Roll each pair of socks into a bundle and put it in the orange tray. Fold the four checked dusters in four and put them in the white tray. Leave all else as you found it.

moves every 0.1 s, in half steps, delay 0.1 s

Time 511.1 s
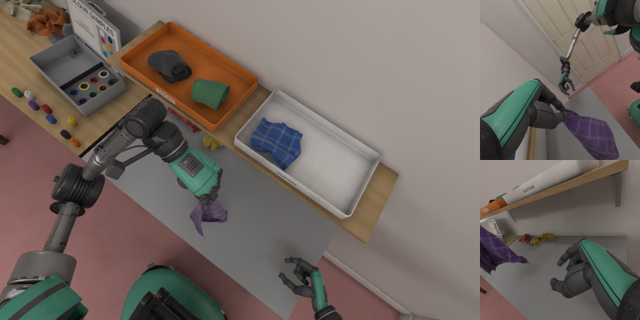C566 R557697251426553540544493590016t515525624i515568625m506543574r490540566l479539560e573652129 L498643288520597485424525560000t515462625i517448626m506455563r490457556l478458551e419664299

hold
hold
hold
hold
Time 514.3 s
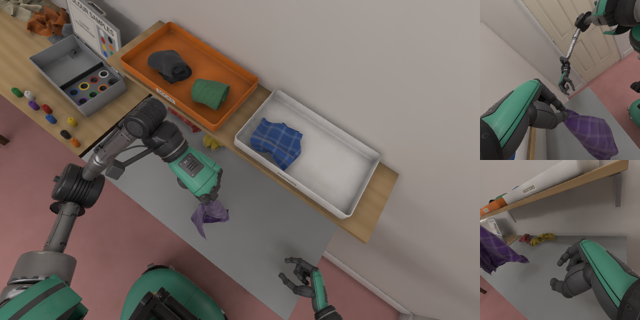C566 R557697251426553540544493590016t515525624i515568625m506543574r490540566l479539560e573652129 L498643288520597485424525560000t515462625i517448626m506455563r490457556l478458551e419664299

hold
hold
hold
hold
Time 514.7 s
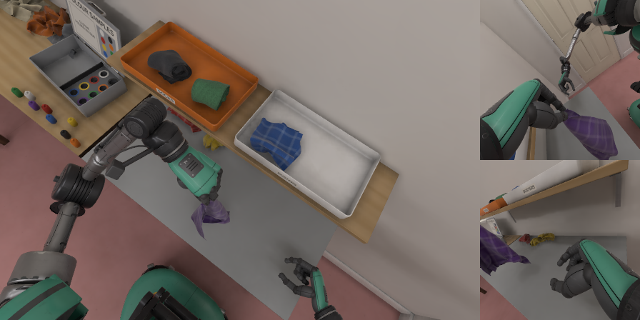C566 R557697251426553540544493590016t515525624i515568625m506543574r490540566l479539560e573652129 L498643288520597485424525560000t515462625i517448626m506455563r490457556l478458551e419664299

hold
hold
R486498505500504503500 L502498503
R472496512501506504500 L505498507500498500500
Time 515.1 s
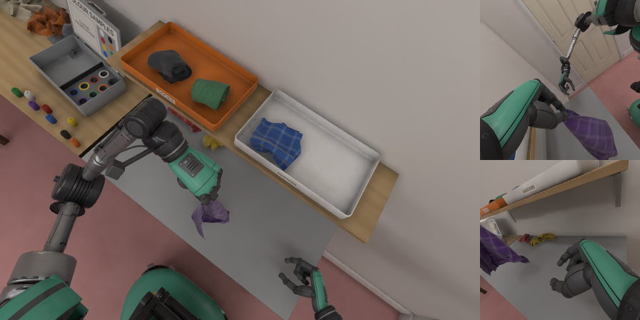C566 R557697251426553541544493589016t515525624i515568625m506543574r490540566l479539560e573652129 L498643288520597485424525560000t515462625i517448626m506455563r490457556l478458551e419664299

R459494521502508506500 L507498510500496500500
R452492526502510506500 L508498514500494500500
R448494527501512509500 L509498516501494502500
R449494525501512509500 L510498515
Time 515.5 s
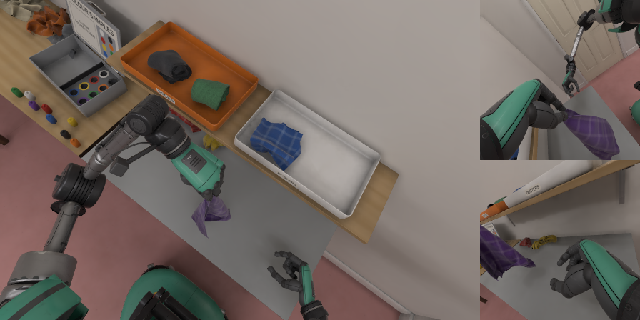C566 R548696256426549546550495586016t515525624i515568625m506543574r490540566l479539560e574653131 L500642290520597485422525557000t515462625i517448626m506455563r490457556l478458551e420664299

R459492521502510506500e515472531 L510498510502496499500
R470492516503506505500e515450536 L506500508
R476494512502506503500e511446536 L503500505500498500500e497494502
R480498509500506503500e507462531 L505500507500498500500
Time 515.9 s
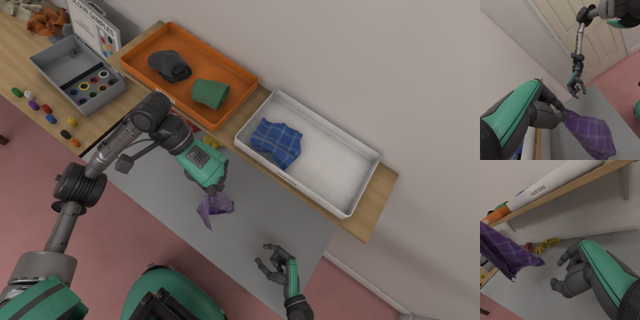C566 R540694261427545551555495583016t515525624i515568625m506543574r490540566l479539560e577647138 L502642293520597487420524556000t515461625i517448626m506455563r490457556l478458551e421663300

R471498515498508504500e509470538 L507496510500496500500
R457496522501512504500e507466556 L509498513500496500500
R449498525502514506500e508470570 L510500515500494500500
R449500528502514506500e508478570 L511502516500494500500
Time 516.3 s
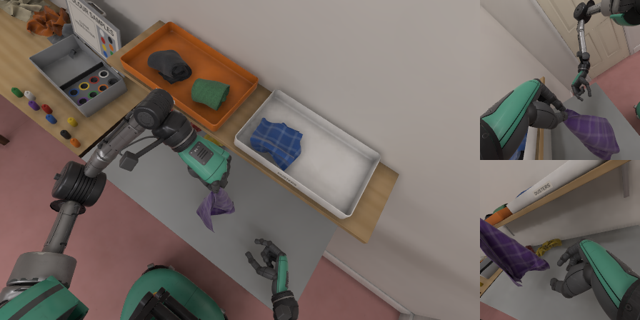C566 R532694265430543557562497579016t515525624i515568625m506543574r490540566l479539560e579639147 L503642295520597487419524554000t515461625i517448626m506455563r490457556l478458551e421661300

R447498529502514506500e504486575 L511498516500494500500
R448496527502514506500e500484578 L510498515500494500500
R456496524502512506500 L509498513
R462496519501510504500 L508498511502496499500
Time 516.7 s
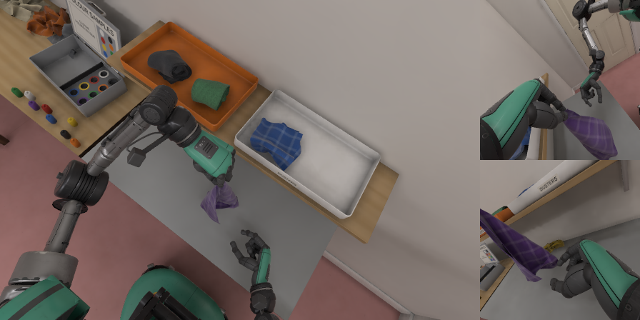C566 R522693272434539564570499572016t515525624i515568625m506543574r490540566l479539560e580635163 L506642299520597487417524550000t515461625i517448626m506455563r490457556l478458551e422661300

R476500512 L505500507
R491498504501502502500
L502500499
hold
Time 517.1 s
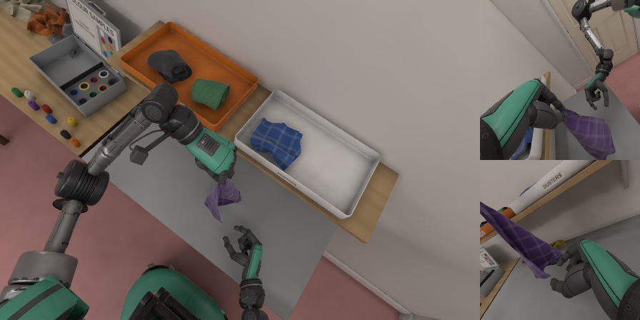C566 R518693274436537567572500569016t515525624i515568625m506543574r490540566l479539560e579634172 L507642300521597488416524549000t515461625i517448626m506455563r490457556l478458551e423660300

R500498500
hold
hold
R501498502
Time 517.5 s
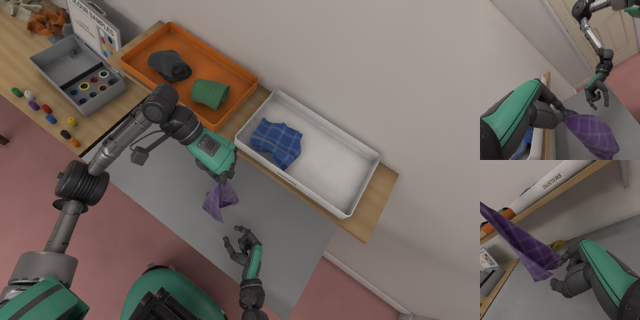C566 R518693274436537567572500569016t515525624i515568625m506543574r490540566l479539560e579634172 L507642300521597488416524549000t515461625i517448626m506455563r490457556l478458551e423660300

hold
R500498500
hold
hold
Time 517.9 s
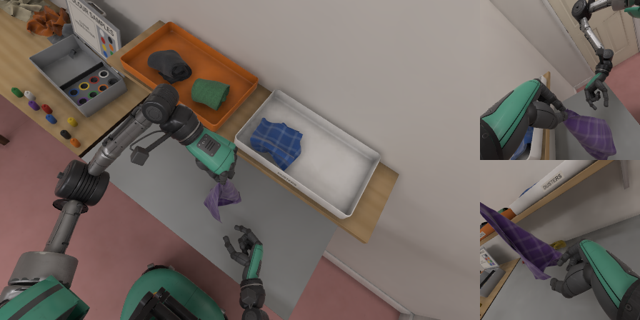C566 R518693274436537567572500569016t515525624i515568625m506543574r490540566l479539560e579634172 L507642300521597488416524549000t515461625i517448626m506455563r490457556l478458551e423660300

hold
hold
hold
hold
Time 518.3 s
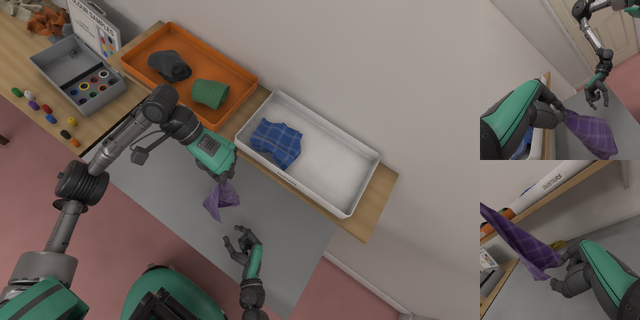C566 R518693274436537567572500569016t515525624i515568625m506543574r490540566l479539560e579634172 L507642300521597488416524549000t515461625i517448626m506455563r490457556l478458551e423660300

hold
hold
hold
hold
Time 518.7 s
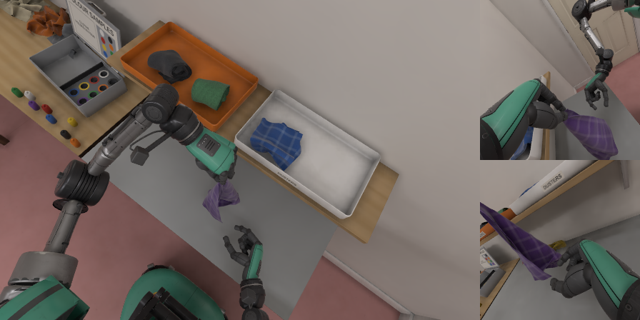C566 R518693274436537567572500569016t515525624i515568625m506543574r490540566l479539560e579634172 L507642300521597488416524549000t515461625i517448626m506455563r490457556l478458551e423660300

hold
hold
hold
hold
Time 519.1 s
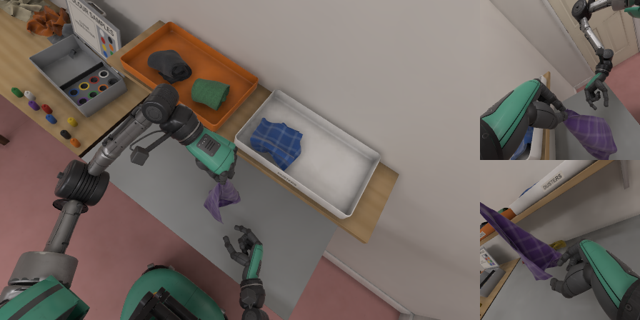C566 R518693274436537567572500569016t515525624i515568625m506543574r490540566l479539560e579634172 L507642300521597488416524549000t515461625i517448626m506455563r490457556l478458551e423660300

hold
hold
hold
hold
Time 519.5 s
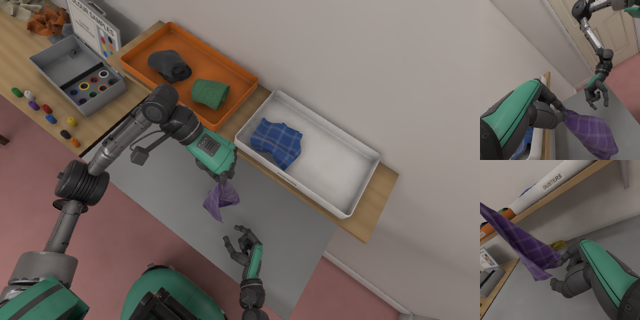C566 R518693274436537567572500569016t515525624i515568625m506543574r490540566l479539560e579634172 L507642300521597488416524549000t515461625i517448626m506455563r490457556l478458551e423660300

hold
hold
hold
hold
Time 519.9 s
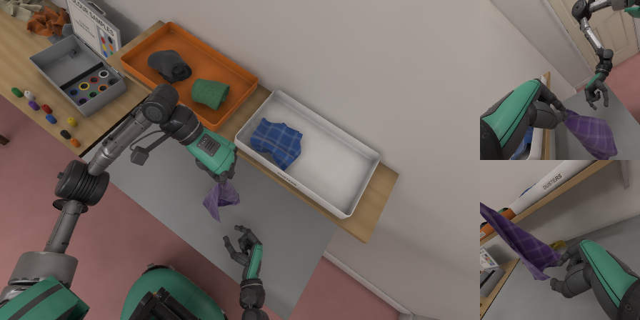C566 R518693274436537567572500569016t515525624i515568625m506543574r490540566l479539560e579634172 L507642300521597488416524549000t515461625i517448626m506455563r490457556l478458551e423660300

hold
hold
hold
hold
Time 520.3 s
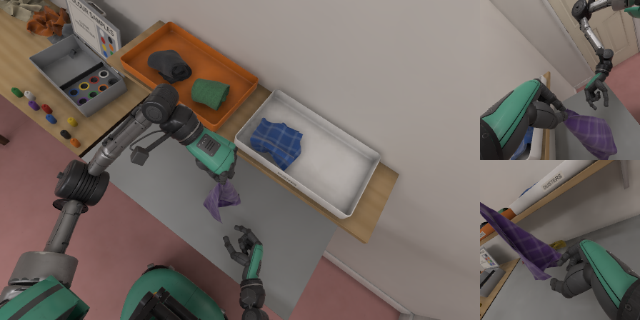C566 R518693274436537567572500569016t515525624i515568625m506543574r490540566l479539560e579634172 L507642300521597488416524549000t515461625i517448626m506455563r490457556l478458551e423660300

hold
hold
hold
hold
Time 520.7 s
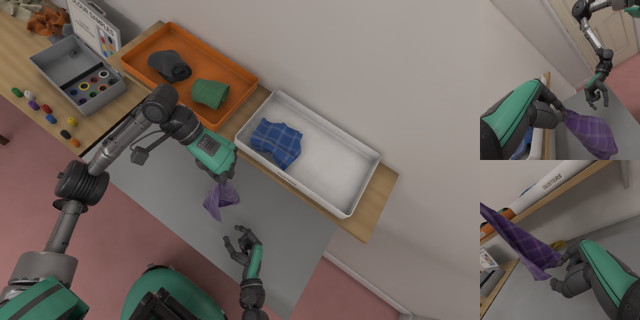C566 R518693274436537567572500569016t515525624i515568625m506543574r490540566l479539560e579634172 L507642300521597488416524549000t515461625i517448626m506455563r490457556l478458551e423660300

hold
hold
hold
R495500506500496500500
R490502514500494500500
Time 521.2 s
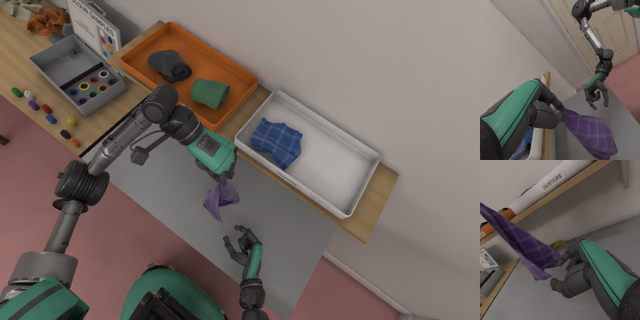C566 R518693274436537567572500569016t515525624i515568625m506543574r490540566l479539560e579634172 L507642300521597488416524549000t515461625i517448626m506455563r490457556l478458551e423660300

R487504519500490500500
R484506523499488498500
R484508523499490498500
R482506523502492499500
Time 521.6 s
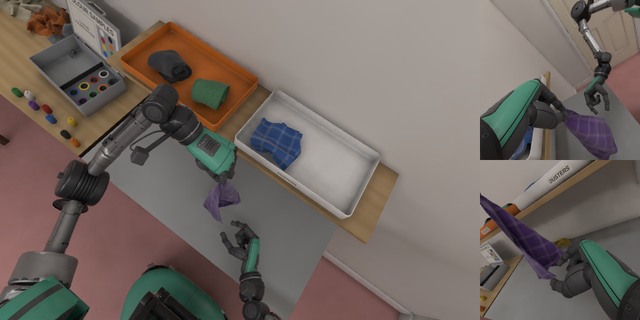C566 R516694277432537563568500573016t515525624i515568625m506543574r490540566l479539560e579634176 L507642300521597488416524549000t515461625i517448626m506455563r490457556l478458551e423660300

R482508520
R480510516500498500500
R483508514
R486506512
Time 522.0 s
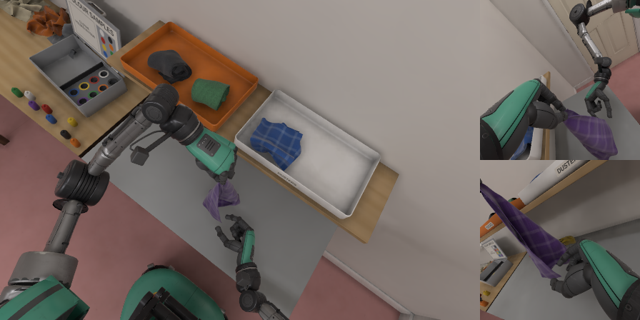C566 R512695282429538560564500577016t515525624i515568625m506543574r490540566l479539560e577636182 L507642300521597488416524549000t515461625i517448626m506455563r490457556l478458551e423660300

R492502506
hold
hold
hold
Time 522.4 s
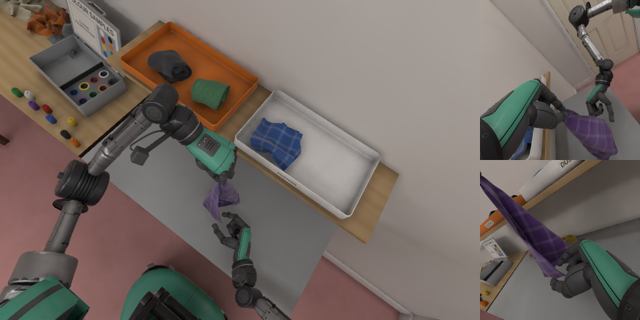C566 R509697284429538560564500577016t515525624i515568625m506543574r490540566l479539560e577636185 L507642300521597488416524549000t515461625i517448626m506455563r490457556l478458551e423660300

hold
hold
R500500497
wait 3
R500502500t500504500i500496500
hold
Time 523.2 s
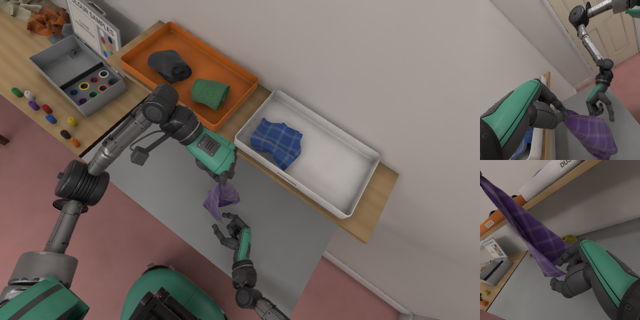C566 R509697284429538560564500577016t515525624i515568625m506543574r490540566l479539560e577637185 L507642300521597488416524549000t515461625i517448626m506455563r490457556l478458551e423660300

R500502500t500504500i500495500
Rt500503500i500495500
Rt500503500i500495500
Rt500503500i500495500
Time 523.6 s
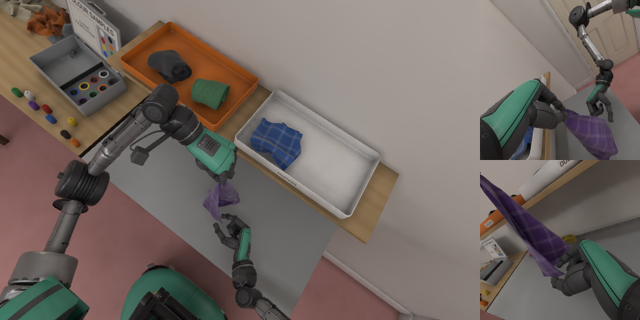C566 R509697284429538560564500577009t515529624i515564625m506543574r490540566l479539560e577637185 L507642300521597488416524549000t515461625i517448626m506455563r490457556l478458551e423660300

Rt500503500i500495500
Rt500503500i501495500
Rt500503500i501495500
Rt500503500i501495500
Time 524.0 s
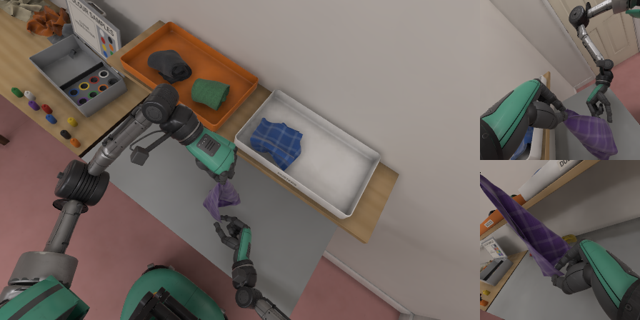C566 R509697284429538560564500577002t515533624i516557626m506543574r490540566l479539560e577637185 L507642300521597488416524549000t515461625i517448626m506455563r490457556l478458551e423660300

Rt500504501i500495500
Rt500504500i501494499
Rt500505500i501494498
Rt500506500
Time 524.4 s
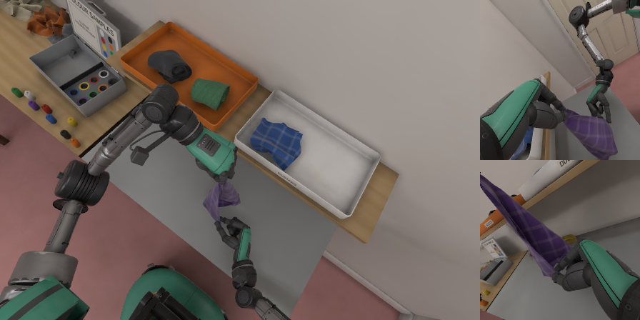C566 R509697284429538560564500577000t515537625i517552626m506543574r490540566l479539560e577637185 L507642300521597488416524549000t515461625i517448626m506455563r490457556l478458551e423660300

hold
Rt501508497i501494498
Rt502518493i503482493m500500497r500500497l500500498
Rt503528487i505473487l501500497
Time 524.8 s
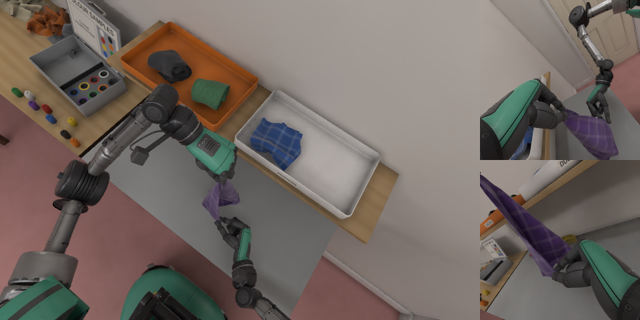C566 R509697284429538560564500577000t515538626i517552626m506543574r490540566l479539560e577637185 L507642300521597488416524549000t515461625i517448626m506455563r490457556l478458551e423660300

Rt504531486i506471485m500500497r500500497
Ri506472484m500500497r500500497l501501497
Rm500500497r500500497
Rm500500497r500500497l500500498
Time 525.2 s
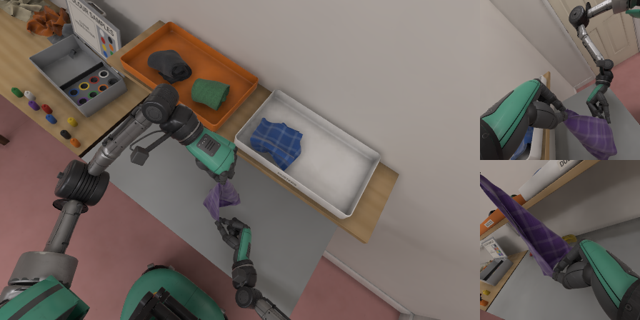C566 R509697284429538560564500577000t515539625i517549625m506544570r490540563l479539556e577637185 L507642300521597488416524549000t515461625i517448626m506455563r490457556l478458551e423660300

Rm500500497r500500497l500500498
Rt503530486m500500497l500500498
Rm500500497r500501497l500501498
Rm500500497l500501498
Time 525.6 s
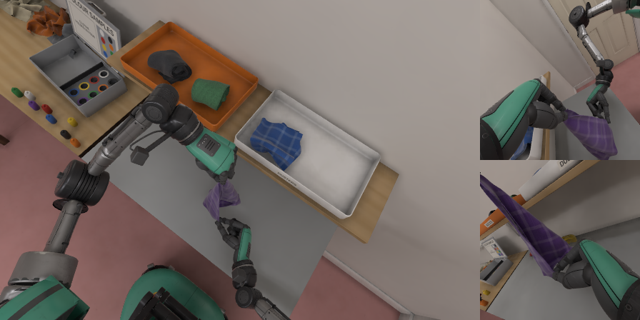C566 R509697284429538560564500577000t515540625i517550625m506544566r491540559l479540553e577637185 L507642300521597488416524549000t515461625i517448626m506455563r490457556l478458551e423660300

R502498499m500501498
R508496494497494500500m500501498r499501499l500501499 L497502500498496501500
R518494490493488497500m500501499l500501499 L496504501496490501500
R527490486491484497500r499501499 L493508500494484502500
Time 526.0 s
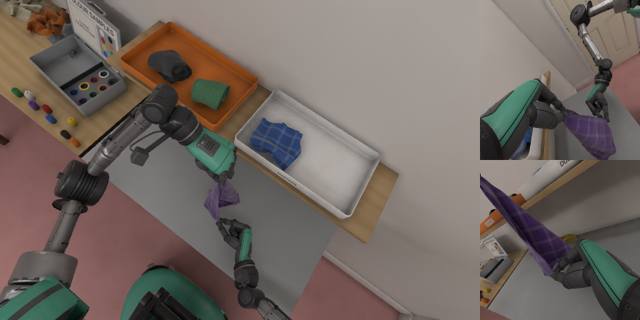C566 R510697283427539557562501579000t515540625i517550625m506545563r490541557l478541551e577637184 L507643300521597488415524547000t515461625i517448626m506455563r490457556l478458551e423660300

R531488481488480496500r500502499 L490510500495482503500
R532486480487478495500 L488510501495480503500
R535486480487478495500 L490510502494480502500
R533486482488478494500 L491512501494480502500
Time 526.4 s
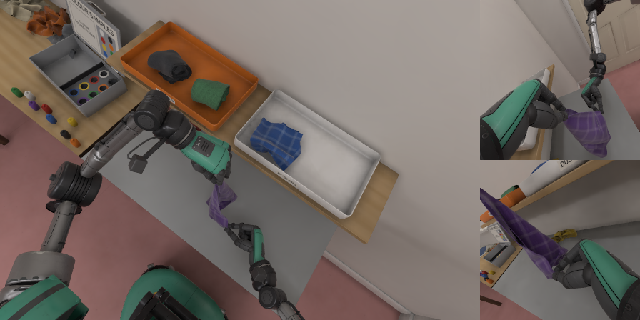C566 R516695279422544544552505586000t515540625i517550625m506545563r490543556l478542551e579633174 L505645300520597487410524535000t515461625i517448626m506455563r490457556l478458551e418662300

R532486483489476491500 L492514499492480503500
R529484482492476489500e504506471 L493512497492480503500
R527484483494478487500e504516475 L494514499494482502500
R527484486494480485500i506471484e507522475 L494516499495482503500
